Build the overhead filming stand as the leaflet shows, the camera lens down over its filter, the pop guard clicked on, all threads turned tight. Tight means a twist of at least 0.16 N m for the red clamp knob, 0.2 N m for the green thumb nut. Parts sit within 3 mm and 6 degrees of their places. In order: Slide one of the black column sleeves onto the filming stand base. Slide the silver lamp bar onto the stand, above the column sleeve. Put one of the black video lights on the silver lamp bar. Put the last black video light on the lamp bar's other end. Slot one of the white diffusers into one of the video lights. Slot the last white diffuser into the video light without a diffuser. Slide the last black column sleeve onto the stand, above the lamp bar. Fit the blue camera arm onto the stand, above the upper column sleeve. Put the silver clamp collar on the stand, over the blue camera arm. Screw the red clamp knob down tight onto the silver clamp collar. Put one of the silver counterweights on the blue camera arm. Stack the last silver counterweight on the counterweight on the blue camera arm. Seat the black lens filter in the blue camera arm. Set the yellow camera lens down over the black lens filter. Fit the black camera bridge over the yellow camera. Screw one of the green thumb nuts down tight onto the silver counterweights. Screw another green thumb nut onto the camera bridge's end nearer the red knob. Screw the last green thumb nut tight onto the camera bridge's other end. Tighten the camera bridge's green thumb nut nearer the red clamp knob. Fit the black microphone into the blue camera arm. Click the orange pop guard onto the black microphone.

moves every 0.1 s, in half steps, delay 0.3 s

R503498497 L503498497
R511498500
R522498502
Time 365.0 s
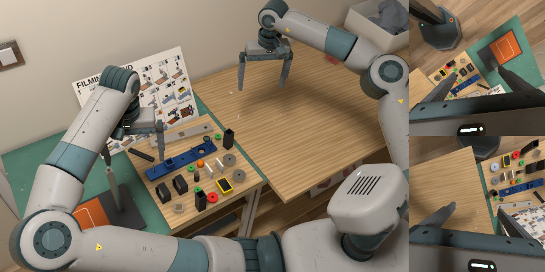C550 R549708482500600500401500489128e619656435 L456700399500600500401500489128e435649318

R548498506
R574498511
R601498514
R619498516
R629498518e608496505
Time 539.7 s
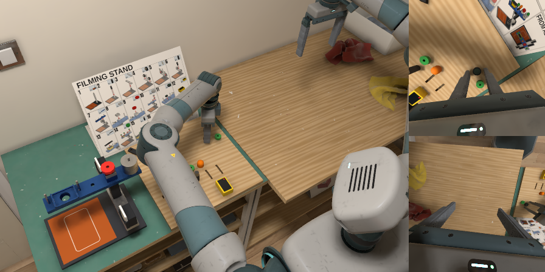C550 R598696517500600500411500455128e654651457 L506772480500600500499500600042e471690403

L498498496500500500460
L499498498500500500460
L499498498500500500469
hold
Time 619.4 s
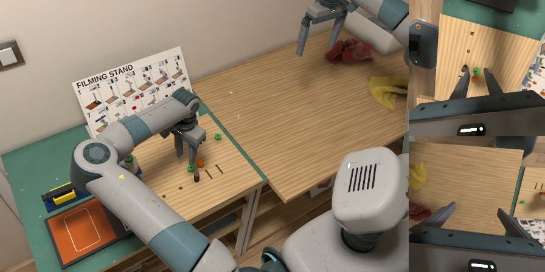C550 R598696517500600500411500455128e654651457 L489759442499600500416500554042e441673374

hold
hold
hold
hold
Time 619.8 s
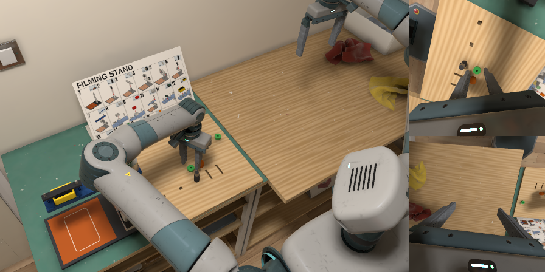C550 R598696517500600500411500455128e654651457 L492767444500600500411500546042e442678377

hold
L497498497
L497496497
hold
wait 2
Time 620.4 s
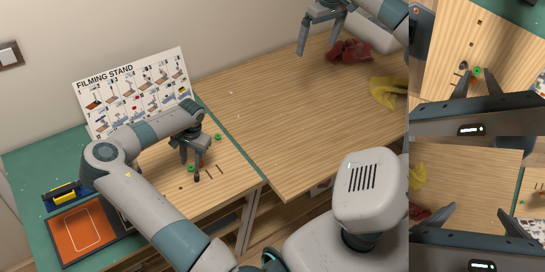C550 R598696517500600500410500455128e654651457 L492767444500600500411500547042e442678377

L499512498
L499524498
L501536497
L501536497
L501524497
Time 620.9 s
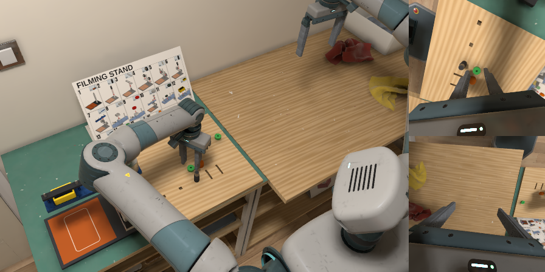C550 R598696517500600500411500455128e654651457 L491768444500600500411500547042e442679377

L499510498
hold
hold
L501500497500500500460
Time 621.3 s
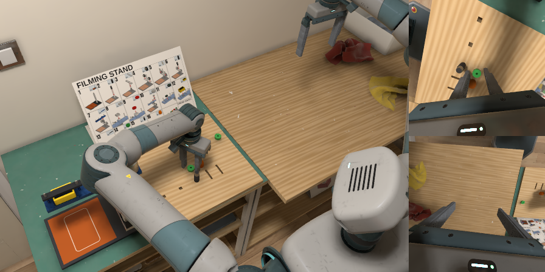C550 R598696517500600500411500455128e654651457 L491774444500600500412500547042e442682378

L501500497500500500460
L501498497500500500469
hold
hold
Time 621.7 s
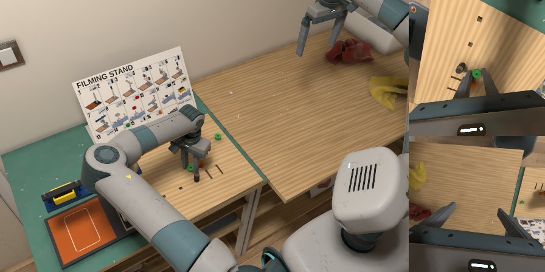C550 R598696517500600500411500455128e654651457 L492774444500600500412500547024e442682378

L499498498
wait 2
L498486496
L496468495500498500500e500480496
L490438491500490500500e497462486
L481412484500480500500e492446475
L465392473500462500500
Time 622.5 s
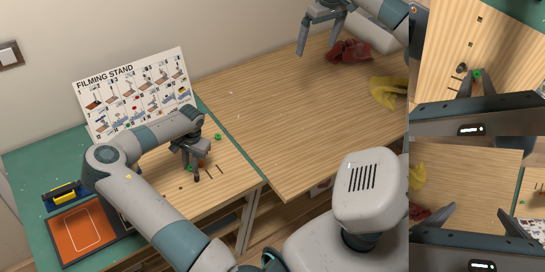C550 R598696517500600500411500455128e654651457 L491772444500600500411500546024e442681378

L451386464500446500500
L439386456500434500500
L434388451497428499500
L432388450497424499500e477442427
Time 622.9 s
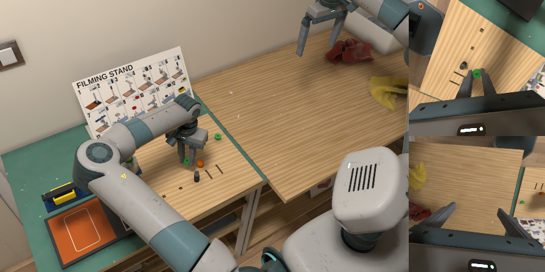C550 R598696517500600500411500455128e654651457 L486756440500600501404499528024e439670370

L431390448498424501500e480442426
L429390449498424501500e485444426
L431390448498424501500e488450429
L429390449500424500500e491452432
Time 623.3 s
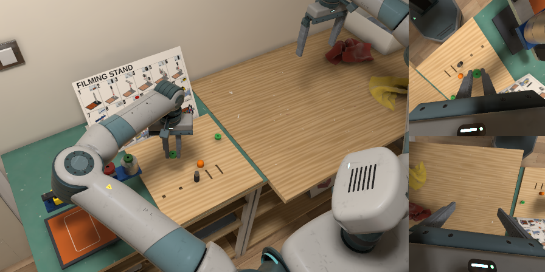C550 R598696517500600500411500455128e654651457 L474736432500600500401500484024e434660357

L429392449500422500500e494456433
L423402445500416500500e493462431
L417416441498408501500e493472431
L410444433498400501500e487484427
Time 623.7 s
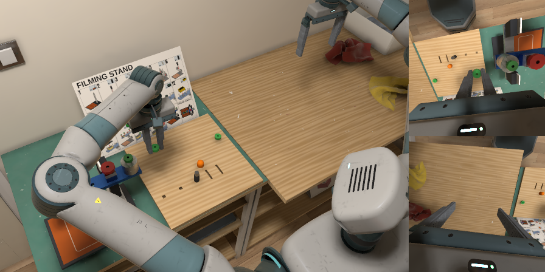C550 R598696517500600500411500455128e654651457 L462718424500600500419500442024e432651343

L402472430498394501500e482500425
L399494427500390500500e479510424
L399506427500388500500e480516426
L399512427500386500500e483518427
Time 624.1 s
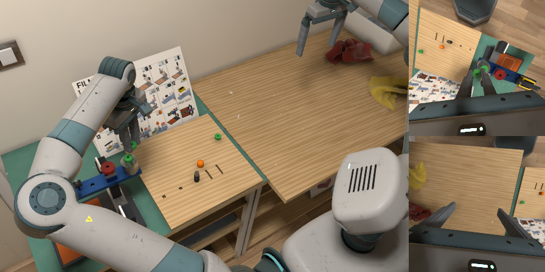C550 R598696517500600500411500455128e654651457 L447706413500600500465500406024e429648330

L399514427498388501500
L405518431498394501500
L413518436498404501500
L434516451501426502500
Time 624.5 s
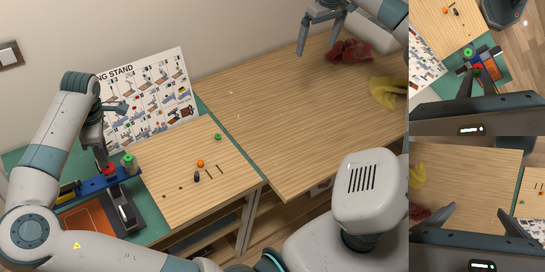C550 R598696517500600500411500455128e654651457 L429708401501600500532500405024e426651316

L456514466501448502500
L477508481499472503500
hold
hold
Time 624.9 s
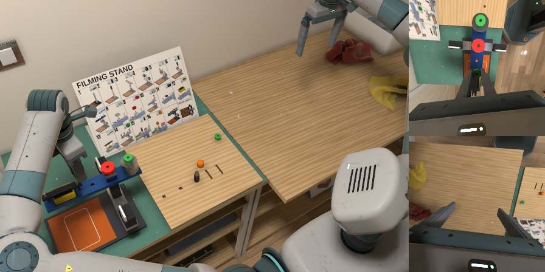C550 R598695517500600500410500455128e654651457 L416711392501600501572500431024e424656307

hold
hold
hold
hold
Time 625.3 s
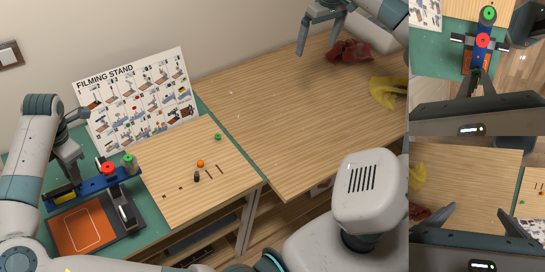C550 R598696517500600500411500455128e654651457 L414712391500600500576500435024e423656307

L504496498
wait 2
L503498503502504499500e503492507
L502500506500508500500
L502504504
L503508501
L502512499
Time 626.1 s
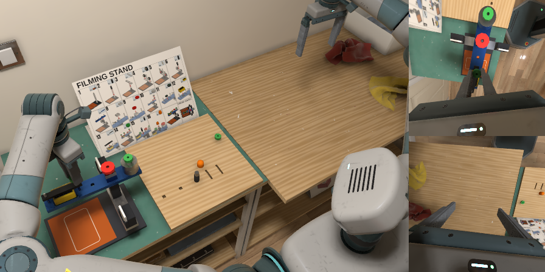C550 R598696517500600500411500455128e654651457 L414712392500600500575500433024e424655307

L501514497
L501514497
L501514497e493516505
L502512499
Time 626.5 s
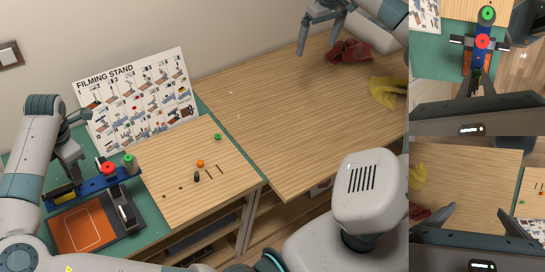C550 R598696517500600500410500455128e654651457 L414714392500600500574500432024e424656307

hold
L504500498
hold
hold
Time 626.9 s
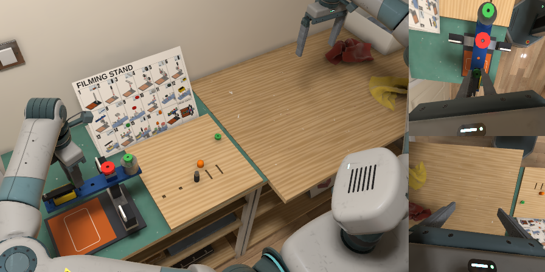C550 R598695517500600500411500455128e654651457 L414716392500600500574500432024e423658307

L502500499502544499500
L502500499502588499500
L502500499502620499500e496512506
L504500498502630499500
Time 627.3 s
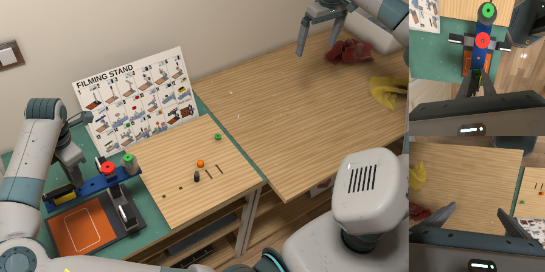C550 R598696517500600500411500455128e654651457 L414716392500600500570500428024e423658307

L504500500500632500500
L504500498500632500500e495512509
L504500498502632499500
L504500498502632499500
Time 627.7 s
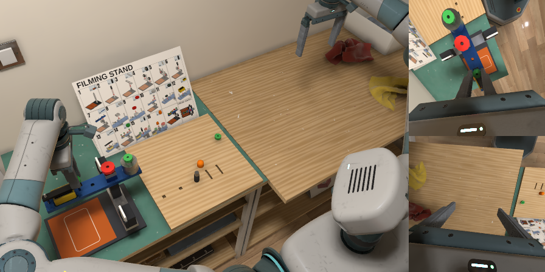C550 R598696517500600500410500455128e654651457 L414716392500600500503500400024e422661307

L504500498500632500500e498510510
L504500500500632500500
L504500500500634500500
L504500500499634498500e498508510
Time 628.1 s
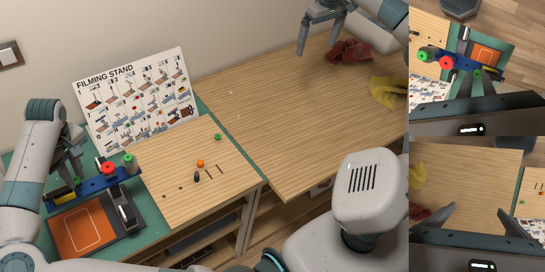C550 R598696517500600500411500455128e654651457 L414716392500600500432500427024e421663308

L502500499499632498500
L504500498499632498500
L504500498500632500500e497508508
L504500498500632500500
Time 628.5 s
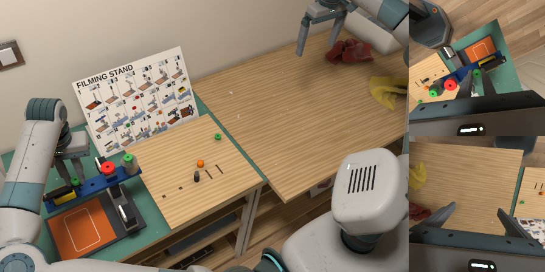C550 R598695517500600500411500455128e654651457 L414716392500600500400500498024e421665308

L504500498499632498500
L504500498499632498500e499504509
L504500498499632498500
L504500498500632500500
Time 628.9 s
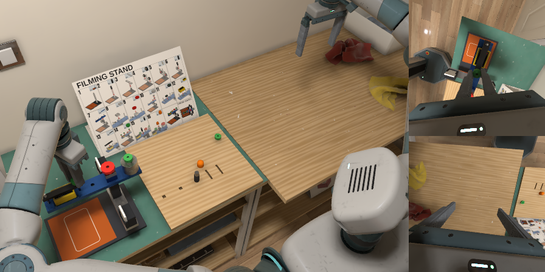C550 R598695517500600500411500455128e654651457 L414716392500600500428500569024e420666309

L504500498500632500500
L502500499500632500500e499504507
L502500499500632500500
L502500499500632500500
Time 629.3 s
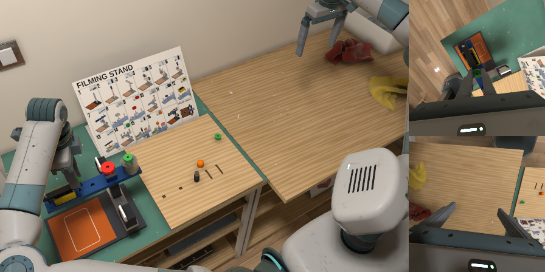C550 R598696517500600500410500455128e654651457 L414716392499600500498500600024e420668309

L504500498500632500500
L504500498500626500500e499506507
L502500499500588500500
L502500499500546500500
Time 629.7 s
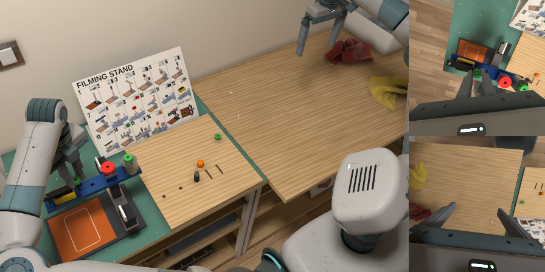C550 R598696517500600500411500455128e654651457 L414716392500600500570500571024e419669309

hold
hold
hold
L502500499500492500511
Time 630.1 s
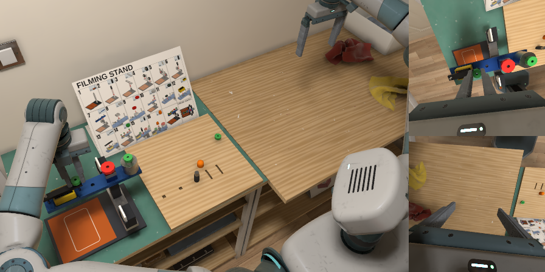C550 R598696517500600500410500455128e654651457 L414716392500600500592500539024e419670309

L502500499498478501500
L502498499498440501500
L504496498500402500500
L504496498500374500500e502490506
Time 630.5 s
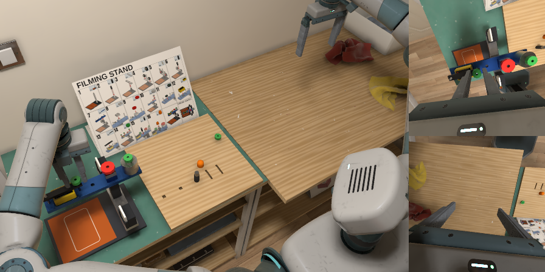C550 R598696517500600500410500455128e654651457 L414717392500600500590500543035e419670309

L503498497500364500500
L502498499500362500500
L502498499501362502500e502490506
L502498499498362501500
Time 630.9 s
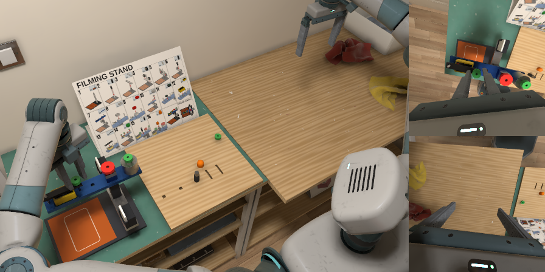C550 R598695517500600500411500455128e654651457 L414717392500600500545500589035e419669309

L503498497498362501500e504484505
L503498497500360500500
L501498497501360502500
L502498499500360500500e504486505
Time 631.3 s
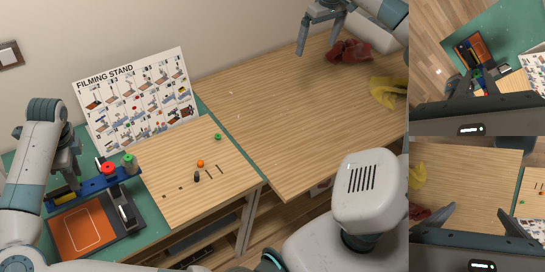C550 R598696517500600500411500455128e654651457 L414717392500600499464501593035e420667309

L502498499500362500500
L502496499500362500500
L504496498500362500500e504486505
L502496499500362500500
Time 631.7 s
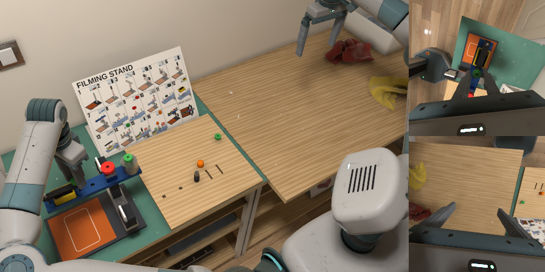C550 R598696517500600500411500455128e654651457 L414717392500600500407500536035e420665308

L502498499500360500500
L502498499500360500500e502492506
L502498499500362500500
L502498499500362500500e505484502
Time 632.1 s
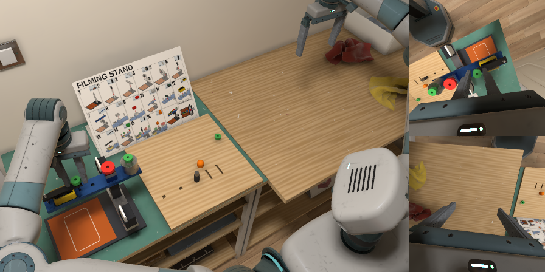C550 R598696517500600500411500455128e654651457 L414717392500600500411500455035e421664308

L503498497500362500500
L504498498500360500500
L503498497500360500500e504486505
L501498497500360500500
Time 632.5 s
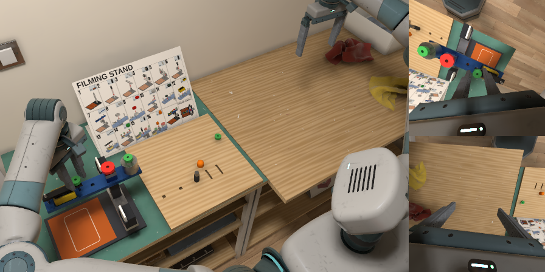C550 R598696517500600500411500455128e654651457 L414717392500600500473500404035e421662307

L501498497500362500500e506482504
L502498499500362500500
L502498499500370500500
L502496499500408500500e506486504
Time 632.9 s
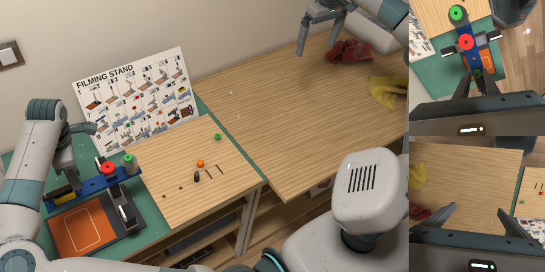C550 R598696517500600500411500455128e654651457 L414717392500600500554500416035e422659307

L502498499500452500500
hold
L502496499501496502465
hold
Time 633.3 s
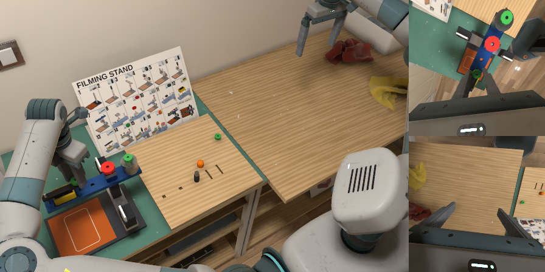C550 R598696517500600500410500455128e654651457 L414717392500600500592500461035e423657307

L501498497
hold
L501498497500508500500
L501498497500544500500
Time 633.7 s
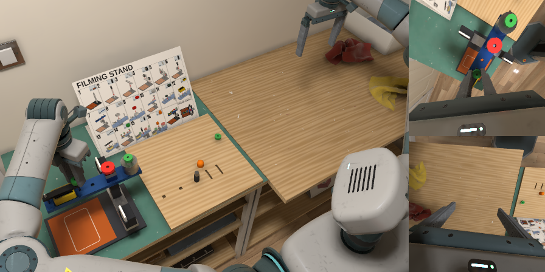C550 R598696517500600500410500455128e654651457 L414717392500600500593500463024e423657307

L501498497500586500500
L502498499500616500500e495512509
L502498499500628500500
L501498497500632500500
L503498497502632499500e496512506
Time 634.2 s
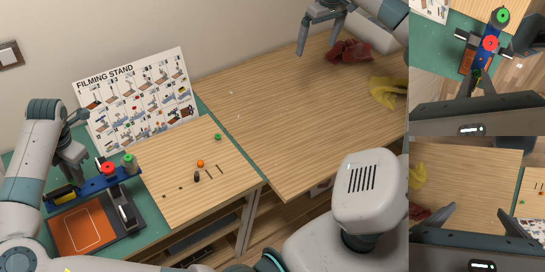C550 R598696517500600500411500455128e654651457 L414717392500600500577500436024e422659307

L501498497502632499500
L501498497500632500500
L502498499500632500500e498508510
L502498499500632500500
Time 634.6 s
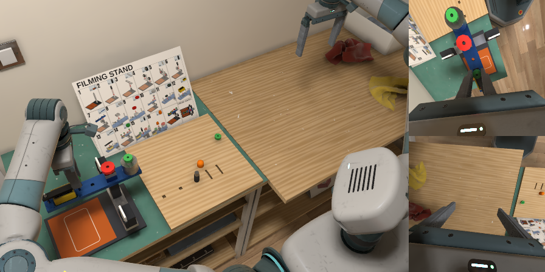C550 R598696517500600500410500455128e654651457 L414717392500600500509500400024e422661307

L502498499500632500500
L504498498500632500500e497508508
L504498498500632500500
L504498498500632500500
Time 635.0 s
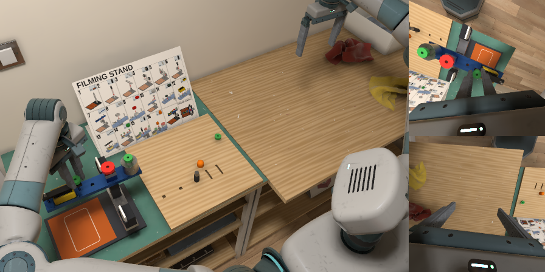C550 R598696517500600500411500455128e654651457 L414717392500600500435500424024e421663308

L504498498499632498500e498508510
L504498498499632498500
L504498500499632498500
L504498500499632498500e499506507
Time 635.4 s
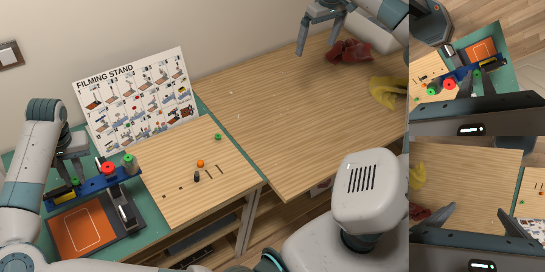C550 R598696517500600500411500455128e654651457 L414717392500600500400500492024e420665308

L504498500499632498500
L506498500502632499500
L506498500502632499500e498508505
L506498500499632498500
